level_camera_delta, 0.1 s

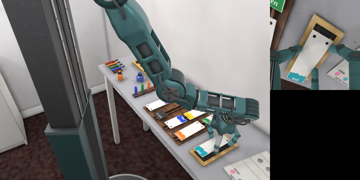R 307 721 607, 0 100 0, 48 0 -88, 71, tips 0 -43 153, 38 22 153, -38 22 152. Base. Camera 752, -3 58 81, 100 5 0

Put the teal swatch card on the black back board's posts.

R509503499500500500498t500502500i499499500m500499500 B500500500
